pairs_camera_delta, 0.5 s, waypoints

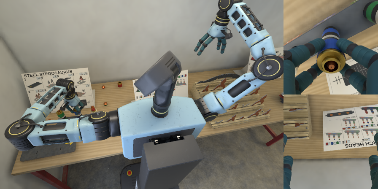R 350 -230 764, -5 68 73, -98 12 -18, 112, tips 19 -66 131, 19 66 131, -19 66 131, -19 -66 131. L -417 100 945, -5 68 73, -95 -26 17, 14, tips 19 15 130, 19 -15 130, -19 -15 130, -19 16 130. Base. Camera 922, 5 -68 -74

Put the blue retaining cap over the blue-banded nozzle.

R: position x=+0 y=+0 z=+0 | L: position x=+0 y=+0 z=+1 rotation rx=-1.4 ry=+19.0 rz=+20.6 grip=-13 thumb thumb_x=+0 thumb_y=-9 thumb_z=-4 index index_x=+1 index_y=+16 index_z=-7 middle middle_x=+1 middle_y=+16 middle_z=-6 ring ring_x=+1 ring_y=-17 ring_z=-8 | base forward=+0 left=+0 turn_left=+0.0
